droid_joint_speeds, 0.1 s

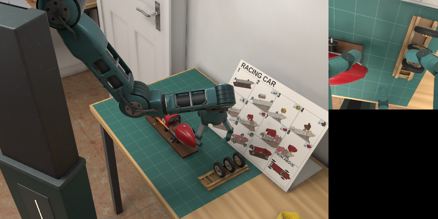R joints 63 22 77 41 -107 84, 330 -331 115, 1 0 -100, -73 -68 -1, 80, tips 0 -48 152, 42 24 153, -42 24 153. Torso joints 785. Base. Camera -577 -641 997, 69 37 -62, 47 -88 -2

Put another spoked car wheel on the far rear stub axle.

[0.51, 0.08, -0.47, -0.07, 0.30, -0.25, 0.46, 0.000, 0.000, 0.000, 0.000, 0.000, 0.000, 0.000, 0.000, 0.000, 0.000, 0.000, 0.000, 0.00]
